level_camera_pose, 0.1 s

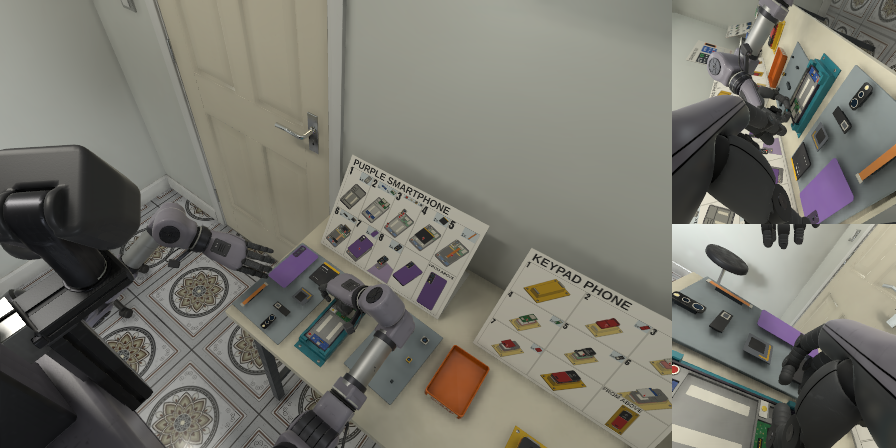R 0 972 538, -16 98 13, -63 -21 75, 8, tips 15 30 109, 22 63 110, 5 43 74, -11 40 66, -27 37 60. L -223 878 607, 37 82 43, -83 8 56, 96, tips 15 12 123, 26 -105 124, 5 -106 125, -16 -106 122, -40 -102 103. Base. Camera 1021, 0 76 64, 100 -1 0
R500743385484598513437479575008t500500500i500500500m500500500r500500500l500500500 L444720402537582543417508556096t500500500i500500500m500500500r500500500l500500500 B500500500

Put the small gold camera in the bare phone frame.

R501743384484598513437480575008l500500499
